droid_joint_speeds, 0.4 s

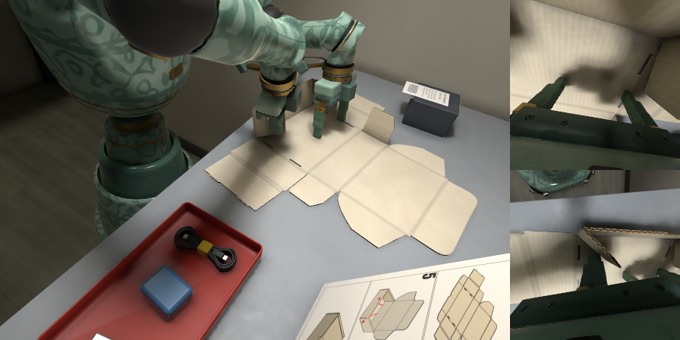R joints 97 24 -114 109 -119 62 -104, 420 -31 860, 6 24 -97, 6 97 24, 0. L joints 48 10 -42 86 74 -125 64, 530 83 836, 16 -6 -98, 38 92 0, 101. Torso joints 314. Base. Camera 531 -589 1263, -18 70 -69, 93 35 10

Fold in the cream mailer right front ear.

[-0.16, -0.02, 0.11, -0.02, -0.06, -0.14, 0.27, 1.00, 0.00, 0.00, 0.00, 0.00, 0.00, 0.00, 0.00, 0.08, 0.000, 0.000, 0.000, 0.000]
